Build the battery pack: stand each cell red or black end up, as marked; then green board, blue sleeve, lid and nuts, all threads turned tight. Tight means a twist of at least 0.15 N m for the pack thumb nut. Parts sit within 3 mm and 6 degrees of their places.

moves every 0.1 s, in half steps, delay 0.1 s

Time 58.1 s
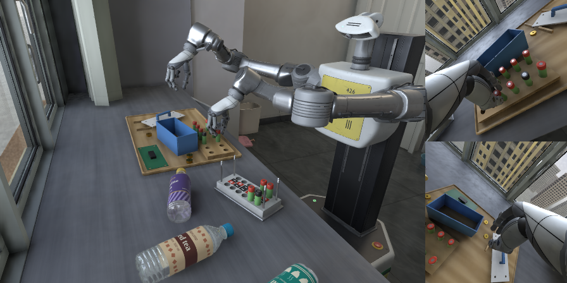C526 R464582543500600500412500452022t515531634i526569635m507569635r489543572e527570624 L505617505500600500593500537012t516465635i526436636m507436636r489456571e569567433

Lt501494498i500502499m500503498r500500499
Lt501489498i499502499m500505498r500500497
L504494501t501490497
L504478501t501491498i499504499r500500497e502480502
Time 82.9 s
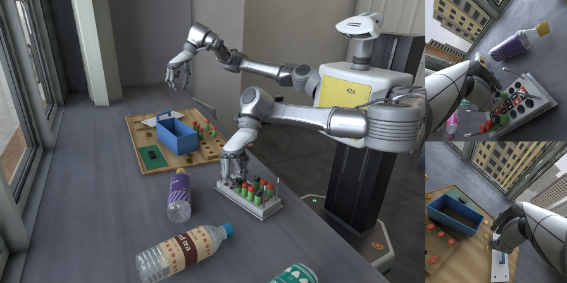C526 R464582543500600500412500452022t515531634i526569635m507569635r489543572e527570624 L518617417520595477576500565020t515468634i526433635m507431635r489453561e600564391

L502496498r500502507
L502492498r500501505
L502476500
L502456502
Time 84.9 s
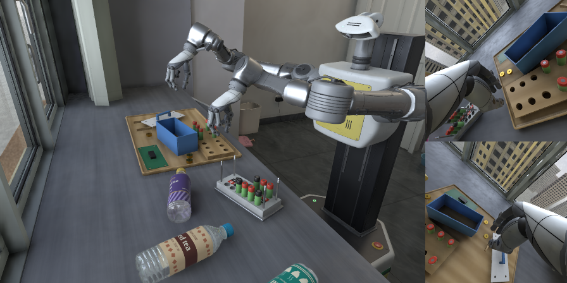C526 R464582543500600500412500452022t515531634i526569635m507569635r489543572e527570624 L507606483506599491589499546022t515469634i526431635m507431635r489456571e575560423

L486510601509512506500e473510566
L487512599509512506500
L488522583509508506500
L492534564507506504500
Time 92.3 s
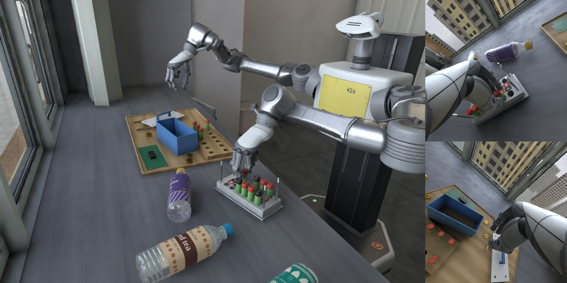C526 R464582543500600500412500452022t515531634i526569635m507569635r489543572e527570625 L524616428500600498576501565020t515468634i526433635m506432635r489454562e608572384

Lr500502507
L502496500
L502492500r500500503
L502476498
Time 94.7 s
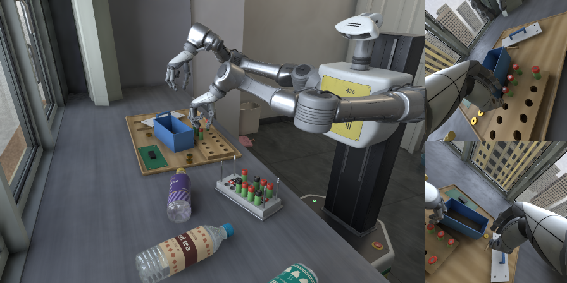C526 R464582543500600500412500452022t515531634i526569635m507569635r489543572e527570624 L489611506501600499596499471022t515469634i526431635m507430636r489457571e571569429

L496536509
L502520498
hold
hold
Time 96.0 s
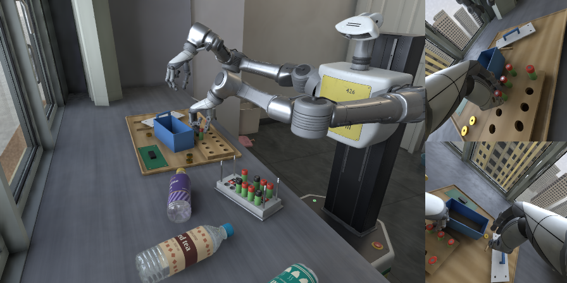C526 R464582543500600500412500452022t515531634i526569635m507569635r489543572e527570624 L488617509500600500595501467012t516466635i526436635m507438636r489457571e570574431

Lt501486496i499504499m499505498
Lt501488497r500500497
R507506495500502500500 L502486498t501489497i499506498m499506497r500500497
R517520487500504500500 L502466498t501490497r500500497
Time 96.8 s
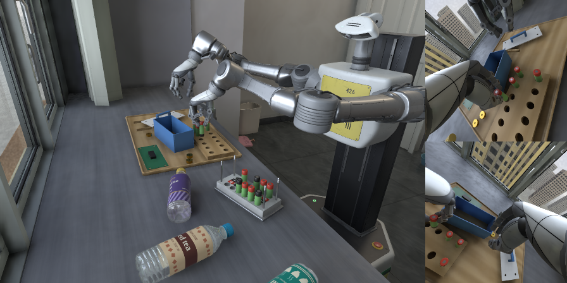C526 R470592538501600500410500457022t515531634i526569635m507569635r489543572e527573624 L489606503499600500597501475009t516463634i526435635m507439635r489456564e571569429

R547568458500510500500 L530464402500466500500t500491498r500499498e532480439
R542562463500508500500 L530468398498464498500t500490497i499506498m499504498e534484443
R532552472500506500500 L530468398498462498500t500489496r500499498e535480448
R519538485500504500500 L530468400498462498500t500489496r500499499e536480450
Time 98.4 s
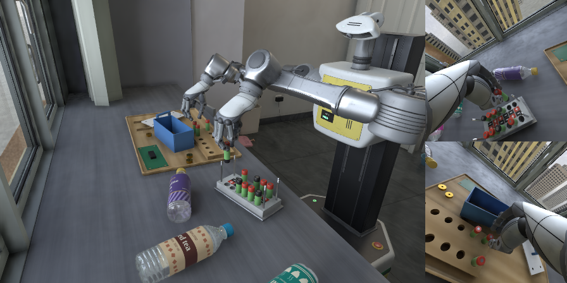C526 R481610528500600500407500464022t515531634i526569635m507569635r489543572e525584622 L510595425500600500576500565009t516462634i526435635m507439635r489453560e602558390

L502572498t499493499
L504554501t499493498
L504532501t499493498r500501501
Lt499493498
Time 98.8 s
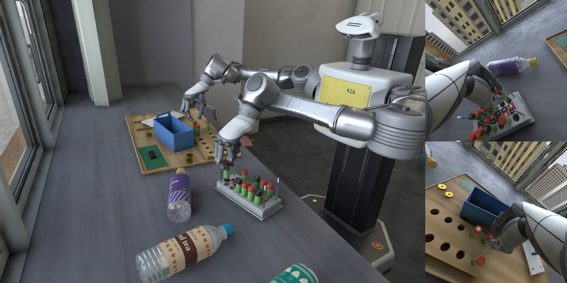C526 R480610528500600500407500464022t515531634i526569635m507569635r489543572e525584622 L511609425500600500575500566009t516463634i526435636m506438636r489453560e602566388

Lt499493498
Lt499493498
Lt498493498
L504498499t498493498
L506500499499500504500t498493498
L507502497t498493498
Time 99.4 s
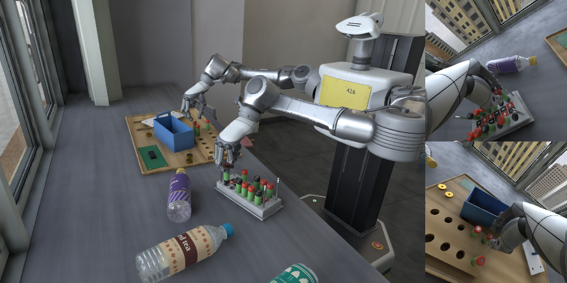C526 R480610528500600500407500464022t515531634i526569635m507569635r489543572e525584622 L511610425500600500575500566009t516463634i526435636m506438636r489454561e603568388

L504506499t498493498
L502510498500500502500t498493498
L502512500t498493498
L504514501t498493498
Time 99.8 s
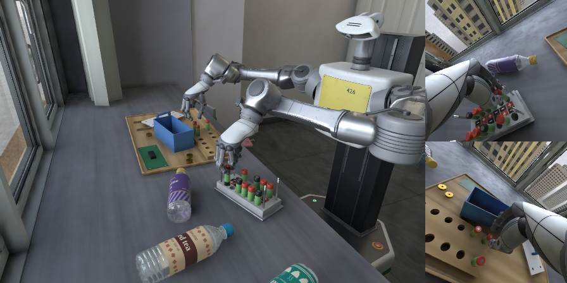C526 R481610528500600500407500464022t515531634i526569635m507569635r489543572e525584622 L511611425498600499575502566009t516463634i526435636m506438636r489454561e603569387

L504518501t498493498
L502518498t498493498
L502514498t498493498
L502508500t498493498i499506498
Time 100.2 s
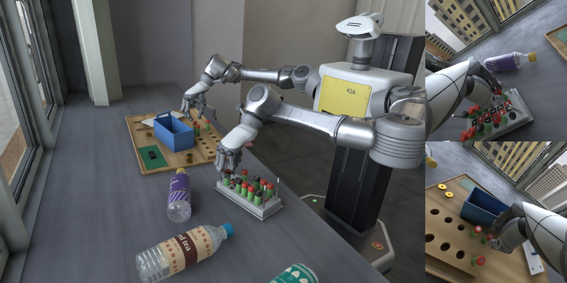C526 R480610528500600500407500464022t515531634i526569635m507569635r489543572e525584622 L511615425498600499575502566009t516463634i526435636m506438636r489454561e603571387

Lt498493498
Lt498493498
L502498498t498493498
Lt498493498
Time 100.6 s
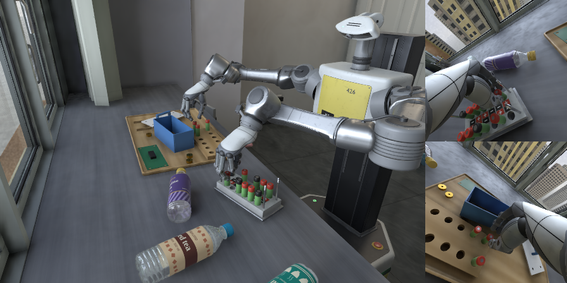C526 R480610528500600500407500464022t515531634i526569635m507569635r489543572e525584622 L511616425498600499575502566009t516463634i526436635m506438636r489454561e603572387

R502506498 Lt497493498
R501520496 Lt497493498
R501530496 Lt497493498
R502530498 Lt497493498
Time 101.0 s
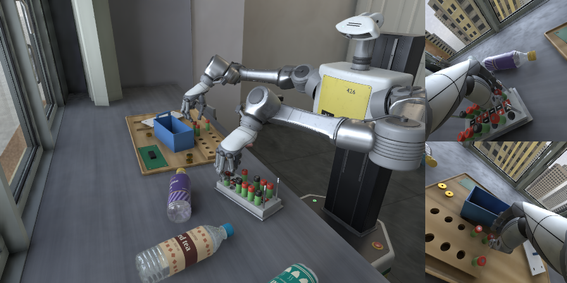C526 R480612528500600500407500464022t515531634i526569635m507569635r489543572e525585621 L511616425498600499575502566009t516463634i526436635m506438636r489454561e603572387

R504520501 Lt497493498
R504508501 Lt497493498
Lt497493498
Lt497493498
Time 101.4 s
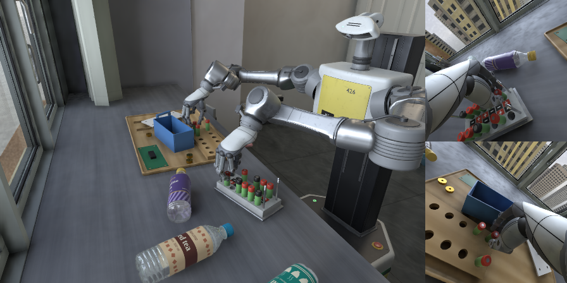C526 R480617528500600500407500464022t515531634i526569635m507569635r489543572e525588622 L511616425498600499575502566009t516463634i526436635m506439636r489454561e603572387

Lt497493498
Rt501504500i500496500m500497500 Lt498496499i499503499m500501499
Rt501505500i500495500m500495500 Lt500499500i500501500m500501500
Rt501505500i500495500m500495500 Lt500501500i500499500m500499500
Rt501504500i500494500m500495500 Li500499500
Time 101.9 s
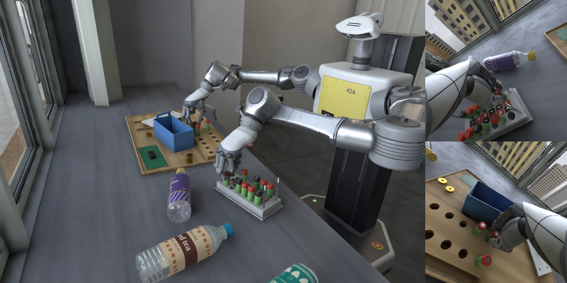C526 R480617528500600500407500464014t516535634i526565636m507566635r489543572e525588622 L511616425498600499575502566011t516464635i526435636m506438636r489454561e603572387

Rt500499500i500494500m500498500 Lt500501500i500499500m500498500
R502498498t500502499i499499499 Lt500501500i500499500m500498500
Rt501507498i499499499m500498499r500500499 Lt499505500i500495500m500494500
Rt501512497i499498499m500496498r500500497 Lm500493500r500502505
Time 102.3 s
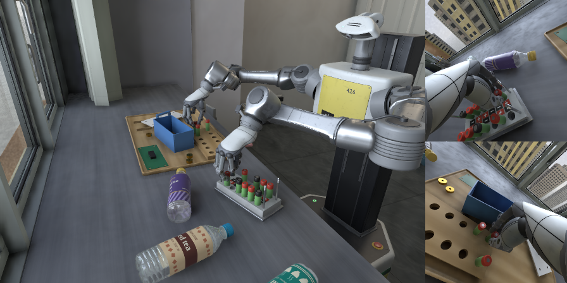C526 R480617528500600500407500464012t516535634i526562636m507564636r489543572e525588622 L511616425498600499575502566014t516465635i526433636m506436636r489454561e603572387

Rt501509498 Lt500503500i500497500m500495500r500501506
Rt501508498i499495498r500500497 Li499500500r500501506
R502486500t500508498r500500497 L502490498r500501505
R502468500t500508498r500500497 L502472498r500501504
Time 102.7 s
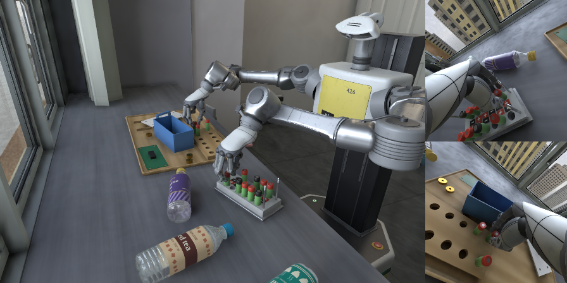C526 R480617528500600500407500464010t516537634i526563635m507564636r489543568e525588622 L511616425498600499575502566023t515469635i526430636m506430636r489456568e603572387

R503444496496500499500t501509498r500500497 L504450503504502503500
R506422491491500496500t501509498r500501497 L504432511511502508500e511470494
R509414484483500493500t500509497r500501497 L507430518520502514500r500500501
R513424476474498487500t500508497r500501497 L506438520525504517500
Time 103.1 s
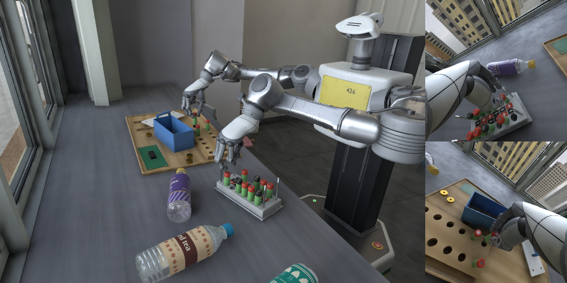C526 R481602525503600493407500464010t516537634i526563635m507564635r489544564e524581621 L511604427492599507576501565023t515469635i525430636m506430636r489456571e606566386

R516438471468498486500t500509497m500495498 L506448522529504518500
R514446470468498486500t501510497r500501498 L504450521529504520500
R514450470468498486500t501511497i499495499m500494498 L506452524529504520500
R514450470466498485500t501511497r500502499 L506450524529504520500
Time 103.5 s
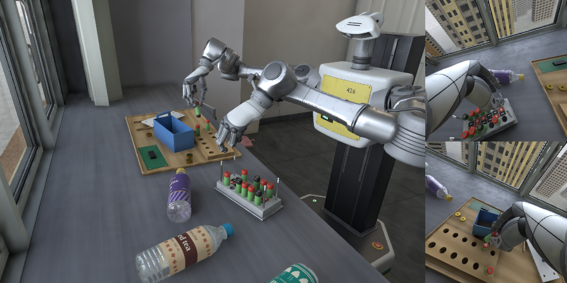C526 R484592519513595473408502462010t516537634i526563635m507564635r489545561e524580621 L511594432481595525578499563023t515469635i525430636m506430636r489456571e610567383

R516450471466498485500t500511497i499494498m499494497 L506452524529504520500
R516452471466498485500t500511497 L506452524529504520500
R516452469466496485500t500511497 L506454524531506520500e520514490
R516452469466496485500t500511497m500495498e496520491 L505454525531506520500
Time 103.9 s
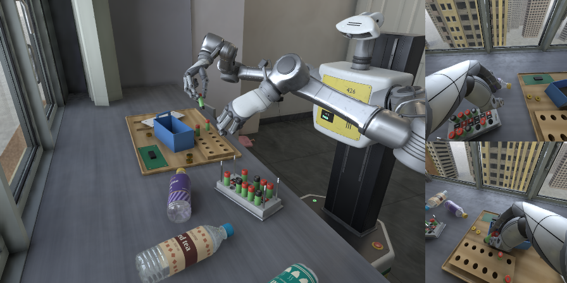C526 R487581512524584451408503460009t516537634i526562635m506563635r489547560e524582621 L511583438469584545580498560023t515469635i525430636m506430636r489456571e615570380

R514454468467498483500t500511496e496520491 L504454523529504518500
R514454468467498483500t500511496 L503452525529504520500
R516456469466498485500t500511497 L503456525529504520500
R516454469466498485500t500511497 L503456525529504520500
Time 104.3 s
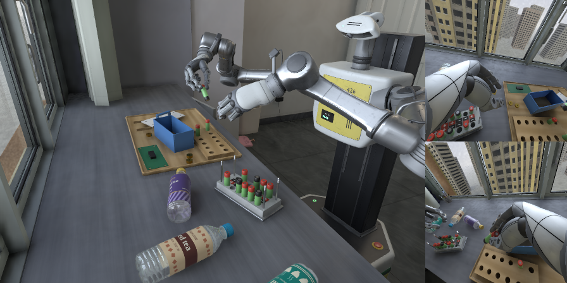C526 R491570503535564431410503457009t516537634i526562635m506563635r489547560e523588618 L511572445459565564583497556023t515469635i525430636m506430636r489456571e619575378

R517454467466498485500t500511497 L505454525529504520500
R517454467466498485500t500511497 L505454525531504520500
R517456467466498485500t500511497 L503454525531504520500
R517456467466498485500t500511497 L503456527529504520500
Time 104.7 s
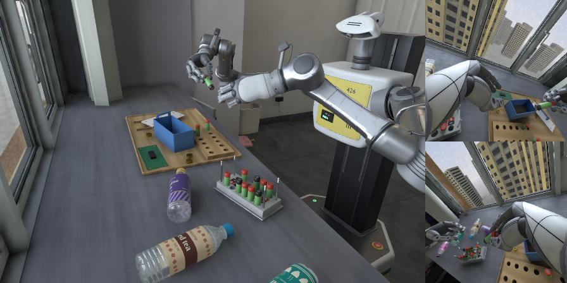C526 R494560497541544420411502455010t516537634i526562635m506563635r489547560e522593615 L511563450454546576584497554023t515469635i525430636m506430636r489456571e619581378

R517456467466498485500t500511497 L503456527529504520500
R517456467466498485500t500511497 L503456527529506520500
R519456465467498483500t500511497 L502456529531506520500
R519454465466498485500t500511497 L502456529531504520500
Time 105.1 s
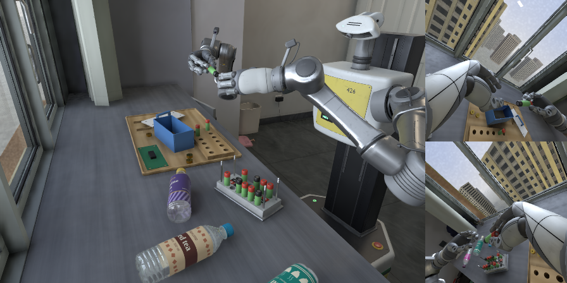C526 R497550489546519413412501453009t516537634i526562635m506563635r489547560e520601608 L511552456451523584586498550023t515469635i525430636m506430636r489456571e616590380

R519462465472498488500t500511497 L497460536527504518500
R519478467483498493500t500511497 L487466546522502514500
R515490476493500496500t500511497 L482478549515502509500
Rt500511497 L484490542
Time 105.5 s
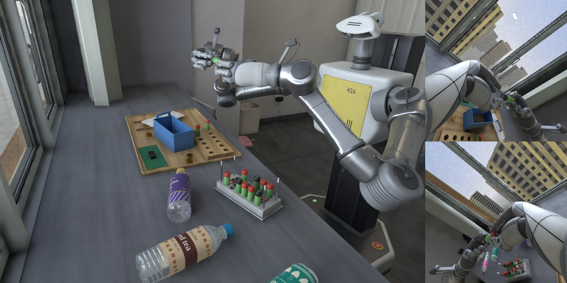C526 R500543482548501412412500452010t516537634i526562635m506563635r489547560e518608598 L509544465452502588588500548023t515469635i525430636m506430636r489456571e607601388

Rt500511496i499495498 L491498527502500502500
Rt500511496
Rt500511497
Rt499511497
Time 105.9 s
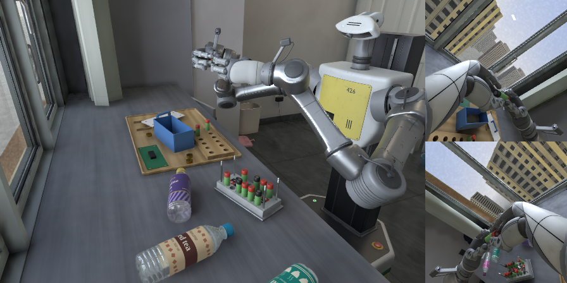C526 R501543482548500412412500452009t516537634i526562635m506563635r489547560e518609596 L507543470452500588588500548023t515469635i525430636m506430636r489456571e601604393

Rt499511497
Rt499511497 Lt501495500i500504500m500504500
Rt499511497 Lt501494500i500506500m500506500
Rt499511497 Lt501494500i500506500m500506500
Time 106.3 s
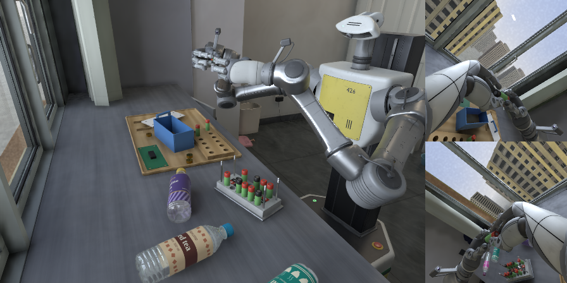C526 R501543482548500412412500452009t516537634i526562635m506563635r489547560e518609596 L507543470452500588588500548018t516467635i525432636m506432636r489456571e601604393

Rt499511497 Lt501494500i500506500m500506500
Rt499511497 Lt500499499i500506499m500501499
Rt499511497 Lt501495498i500503499m500503498
Rt499511497 Lt501490496i499503498m500504497r500500497
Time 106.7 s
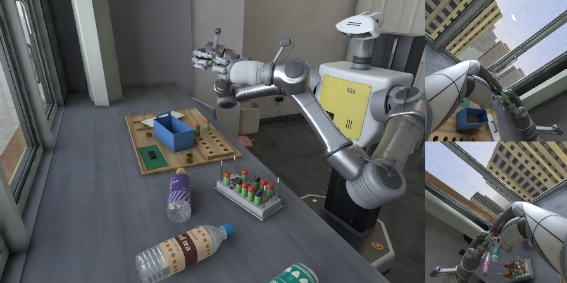C526 R501543482548500412412500452009t516537634i526562635m506563635r489547560e518609596 L507543470452500588588500548011t516464635i526438636m506436635r489456571e601604393

Rt499511497 Lt501488496i499503498m500505498
Rt499511496 Lt501491498m500504499r500500497
Rt499511496 Lt501492498r500500497
Rt499511496 Lt501492498m500505498r500500497
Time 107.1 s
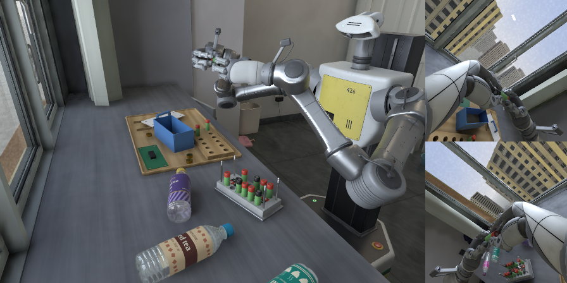C526 R501543481548500412412500452009t516537634i526562635m506563635r489547560e518609596 L507543470452500588588500548010t516463634i526437635m507436636r489456568e601604393

Rt499511497 Lt501491498r500500497
Rt499511497 Lt501491498r500499497
Rt499506498i499498499m500497499 Lt501490497r500499497
Rt500500499i500500501m500499500 Lt501490497i499505499r500499497
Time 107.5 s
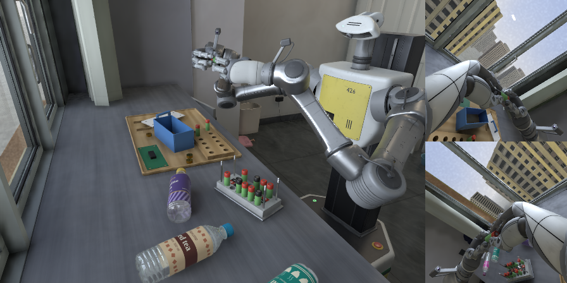C526 R501543481548500412412500452010t516537634i526562635m506563635r489547560e518609596 L507543470452500588588500548010t516463635i526437635m507436635r489456564e601604393

R502498500t500499500i500501500m500501500 Lt501490497r500499497
Lt501490497
Rt500499500i500501499m500501500 Lt501490497r500499499
Ri500502500m500501500 Lt501490497i499505498r500499499
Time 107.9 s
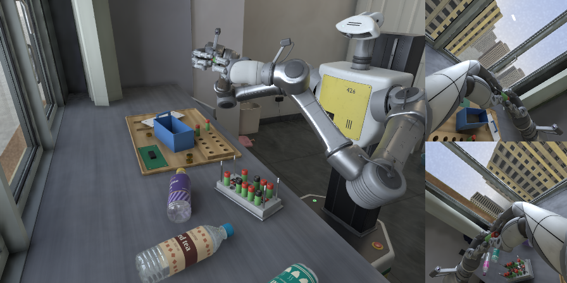C526 R501543482548500412412500452013t516535634i526564635m506565636r489547560e518609596 L507543470452500588588500548010t516462634i526437636m507436635r489454561e601604393

Rt499496500i500504500m500505500 Lt501490497m500506498
Lt501489497
Rt500498500i500503500r500499503 Lt501489496
Ri500502500r500498506 Lt501489496
Rr500497507 Lt501489496i499506498
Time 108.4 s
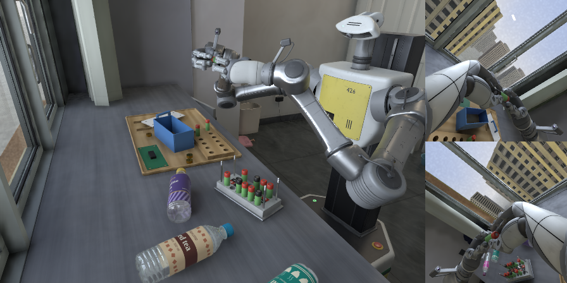C526 R501543482548500412412500452021t515531634i526568635m506570636r489546561e518609596 L507543470452500588588500548010t516462634i526437635m507436636r489454560e601604393

R502498502r500498506 Lt501489497
R498500512r500499505 L508500491498500500500e511490488
R491500527502500502500 L514504478495500497500
R488510538509498506500 L519514467485498491500
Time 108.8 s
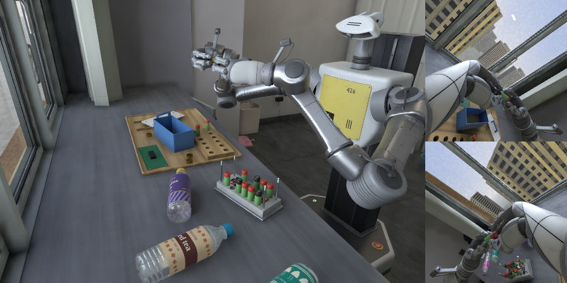C526 R500543483548500412412500452021t515532634i526569635m506570636r489543569e518609597 L507544469452501588588500548010t516462634i526437635m507436636r489454560e602603392

R490526543520496514500 L520526463477496483500
R494540542527496520500 L519532465471496480500
R497544538529496520500 L519536467469496480500
R499546535531496520500 L519536465469496480500
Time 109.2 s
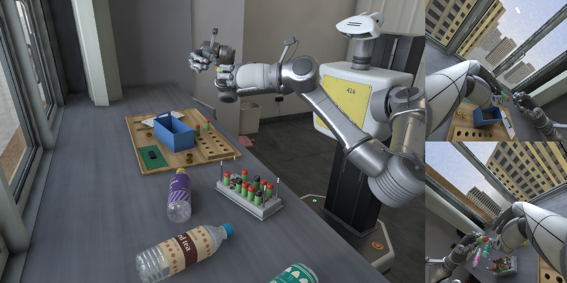C526 R497551492549518415413498450022t515532634i526569635m506570636r489543571e521602610 L511551461451522585587498550009t516462634i526437635m507436636r489454560e613590382

R499546535530496522500 L517536465470496478500
R501546535530496522500 L517534467470498478500
R501546535531496520500 L516534469469498480500
R499546535531496520500 L517536467469496480500e523446488
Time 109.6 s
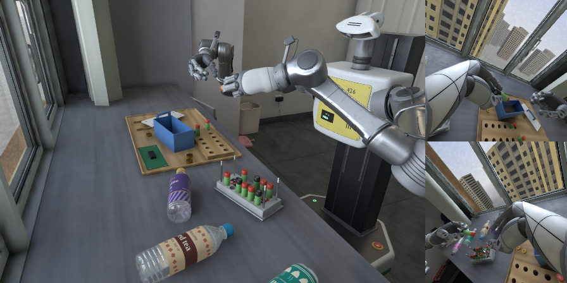C526 R497561499547540421415496448022t515532634i526569635m506570636r489543571e524598616 L514559454454544577585496553010t516462634i526437635m507436636r489454560e618581378

R500546533531496520500 L517536467469496480500e515448495
R502546533531496520500 L516536469469496480500
R502546533530496522500 L516536469470496478500
R500546533530496522500 L516536469470496478500
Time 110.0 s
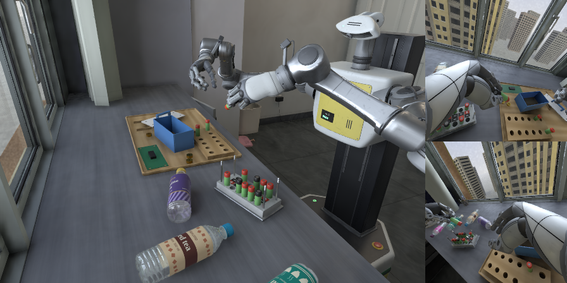C526 R496574508540565436417496444022t515532634i526569635m506570636r489543571e527592624 L518569446461568562583496556010t516462634i526437635m507436636r489454560e622570376

R502546533531494520500 L516536469469496480500
R502546533531496520500 L516538469469496480500
R502548533531496520500 L514538470469496480500
R502548531531496520500 L514536470469496480500
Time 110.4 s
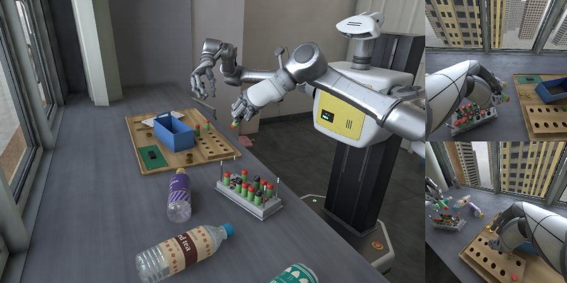C526 R495584515532581451419496441022t515532634i526569635m506570636r489543571e529588627 L521577439470584546581496559010t516462634i526437635m507436636r489454560e622565377

R502548531531496520500 L514538470469496480500
R502548531530496522500 L514540468469496480500
R502548533530496522500 L514540470469496480500
R504550531531496520500 L516542471469496480500
